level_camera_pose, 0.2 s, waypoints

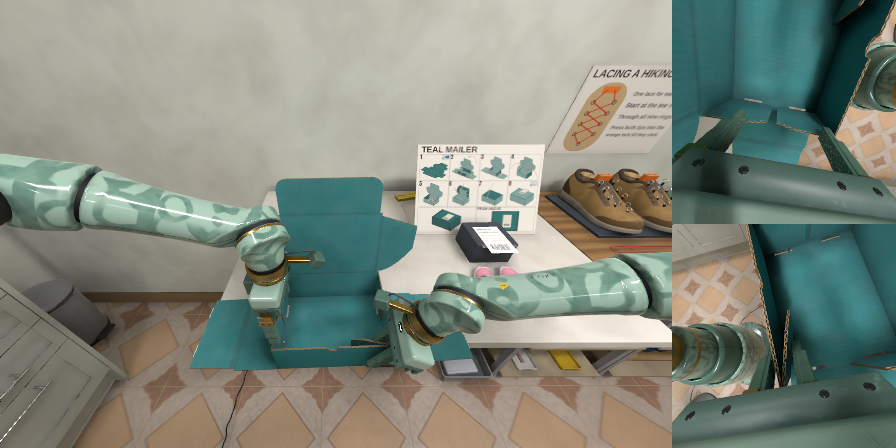R 75 496 219, -53 85 1, 0 -2 100, 22. L -116 447 280, 1 100 -1, 0 -1 -100, 102. Base. Head 0 38. Camera 1395, 0 61 79, 100 0 0
R519624305447585501500498600022 L471612320501600499500499400102 B500500500 E500500

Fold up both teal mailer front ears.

R520624306447585501500499600048 L471614320501600500500500400104 E500501
